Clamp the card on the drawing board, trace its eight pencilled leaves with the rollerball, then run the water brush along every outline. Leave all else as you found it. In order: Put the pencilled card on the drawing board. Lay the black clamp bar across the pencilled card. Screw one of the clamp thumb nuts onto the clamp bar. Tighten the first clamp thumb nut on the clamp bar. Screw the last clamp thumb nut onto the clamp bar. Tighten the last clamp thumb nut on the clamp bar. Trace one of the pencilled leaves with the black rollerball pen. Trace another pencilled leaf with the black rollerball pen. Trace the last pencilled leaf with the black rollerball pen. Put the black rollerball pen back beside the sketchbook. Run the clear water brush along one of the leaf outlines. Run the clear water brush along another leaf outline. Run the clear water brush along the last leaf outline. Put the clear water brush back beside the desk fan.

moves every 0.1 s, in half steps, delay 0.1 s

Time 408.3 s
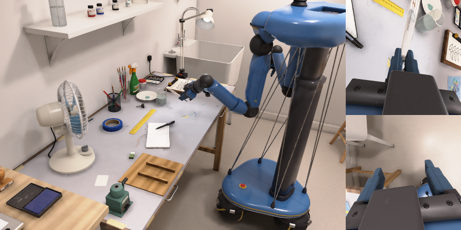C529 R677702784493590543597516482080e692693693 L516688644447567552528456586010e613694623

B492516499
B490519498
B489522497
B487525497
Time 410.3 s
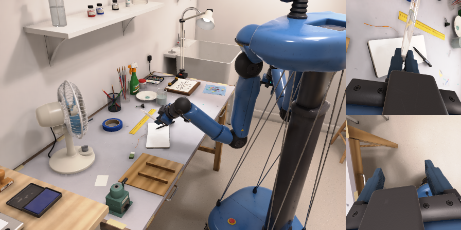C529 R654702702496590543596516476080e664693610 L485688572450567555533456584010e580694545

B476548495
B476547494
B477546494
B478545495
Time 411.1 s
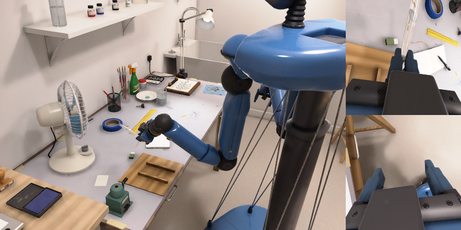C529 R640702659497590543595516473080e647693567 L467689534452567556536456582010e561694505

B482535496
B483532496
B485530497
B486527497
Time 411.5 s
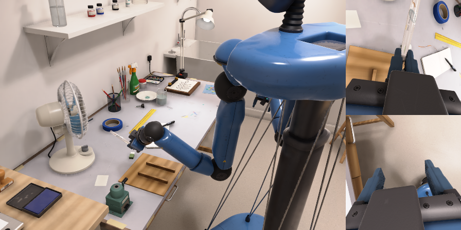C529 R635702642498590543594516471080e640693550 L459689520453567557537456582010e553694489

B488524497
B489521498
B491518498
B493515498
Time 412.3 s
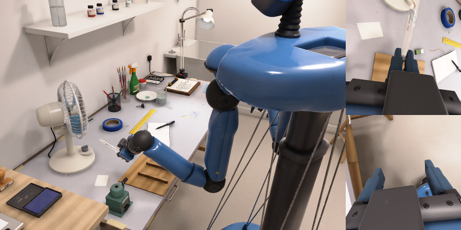C529 R628702625498590544594516470080e632693534 L452689505454567558538456582010e545694474

hold
hold
hold
hold
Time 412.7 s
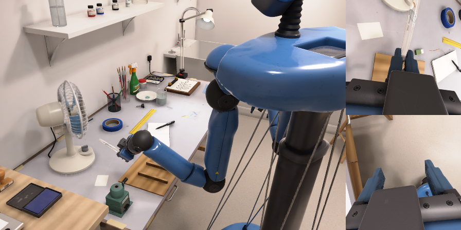C529 R628702625498590543594516470080e632693534 L452688506454567558538456582010e545694473

L492500492
L479502483496500498500
L463506469492500494500
L445510458490500492500
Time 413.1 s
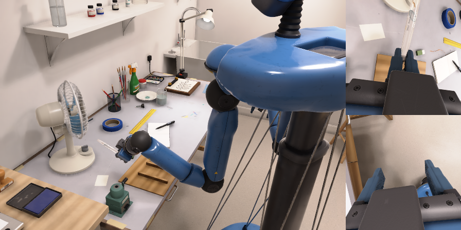C529 R628702625498590543594516470080e632693534 L450689504454568557538457582010e543693473

L430514448488500490500
L420520444484500486500
L416526447480500485500
L417530453476500485500
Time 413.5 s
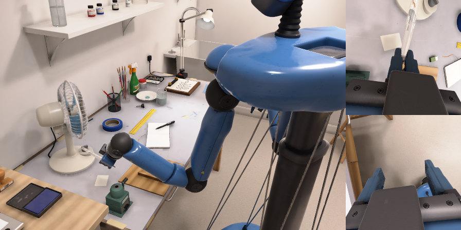C529 R628702625498590543594516470080e632693534 L435692493460577550535462586010e525691471

L417534460473498483500
L415538471473498481500
L415542479471500481500
L418546488471500481500
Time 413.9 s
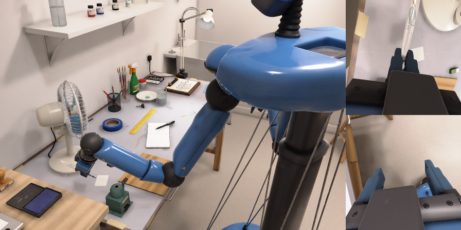C529 R628702625498590543594516470080e632693534 L416700484472589535530473592010e504683470

L424550496469498481500
L430554500469500481500
L442554504473500483500
L454552507478500485500
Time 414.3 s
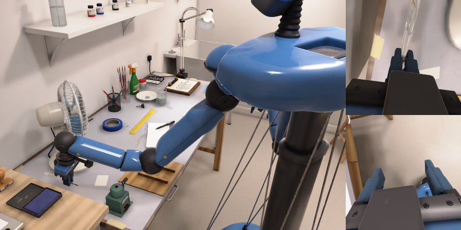C529 R628702625498590543594516470080e632693534 L399711482487598514527490596010e485670473

L470546507484500490500
L482536505490500494500
L492528502
L498518502
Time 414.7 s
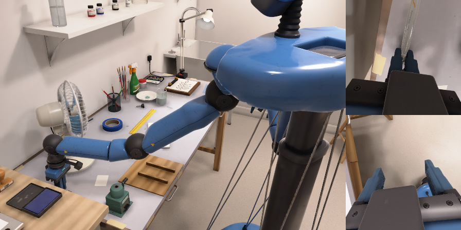C529 R628702625498590543594516470080e632693534 L392721483497600502527499596010e474658477

L500512500
L500504500500500500517
L500500500
hold
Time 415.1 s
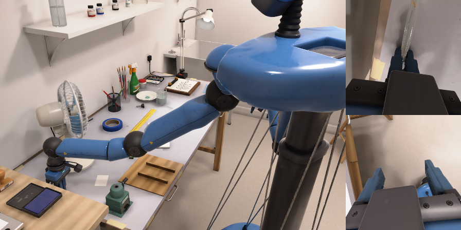C529 R628702625498590543594516470080e632693534 L391724483497600501527500596010e473657478

L500500500
hold
hold
hold
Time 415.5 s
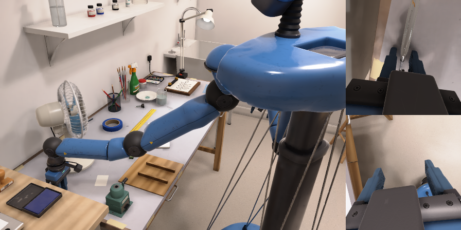C529 R628702625498590543594516470080e632693534 L391724483497600501527500596027e473657478

hold
L500492500
L502484500500500502500
L508472500504500504500
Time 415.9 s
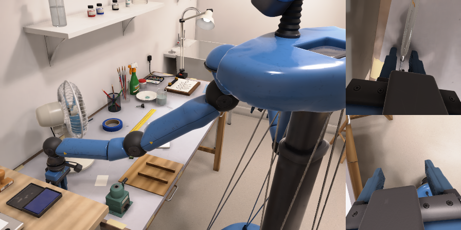C529 R628702625498590543594516470080e632693534 L391723483497600501527500596027e473657478

L516460498508500506500
L530450495514500510500
L544446495520500513500
L556448496525500517500
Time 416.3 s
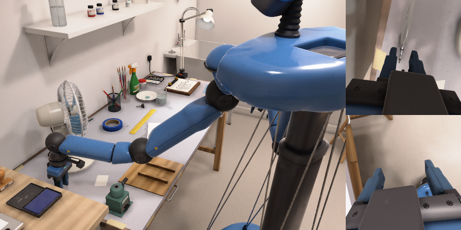C529 R628702625498590543594516470080e632693534 L395715483491599508527495596027e480665476

L564450498527500519500
L572452504527500519500
L578456508525500519520
L583466516519502517500
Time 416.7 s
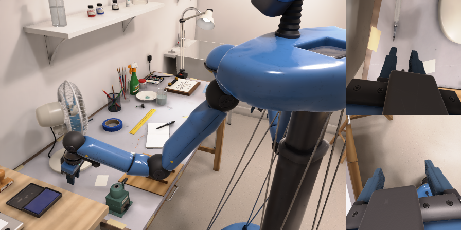C529 R628702625498590543594516470080e632693534 L409704483477594526529481594027e496679471

L585478521510504514540
L587490527498506512540
L587502533490508510540
L587508535484510510540
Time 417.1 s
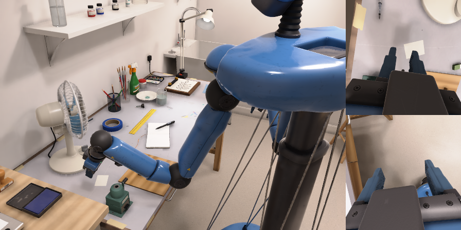C529 R628702625498590543594516470080e632693534 L427698487467588533534479592036e515688471

L589508535480510511530
L589508535478510509500
L587510533480510507500
L577510530482508507500
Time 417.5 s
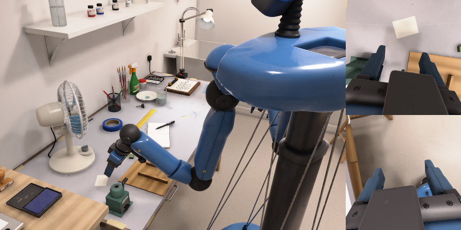C529 R628702625498590543594516470080e632693534 L447700495461589523541495591075e535693474

L567506526486506504500
L547504519492504502500
L528504511496502500500
L512502506498502500500
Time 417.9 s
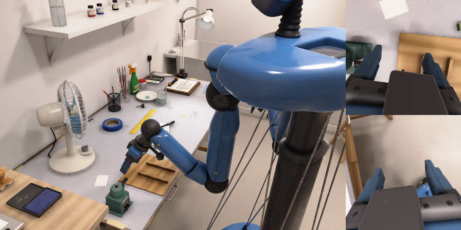C529 R628702625498590543594516470080e632693534 L461701500459590515545506589081e549693472

hold
L500500500
hold
hold
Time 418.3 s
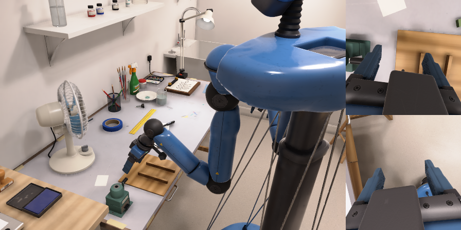C529 R628702625498590543594516470080e632693534 L463702501459590514546507588081e550693472

hold
hold
hold
hold
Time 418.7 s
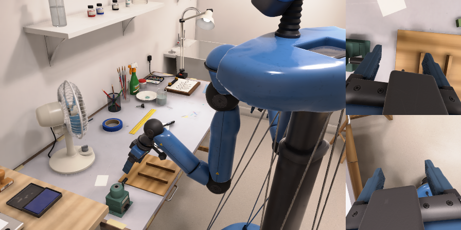C529 R628702625498590543594516470080e632693534 L463702501459590514546507588081e550693472

hold
hold
hold
hold
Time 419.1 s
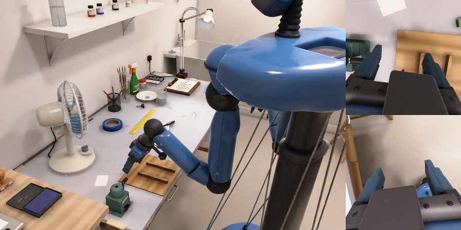C529 R628702625498590543594516470080e632693534 L463702501459590514546507588081e550693472

done
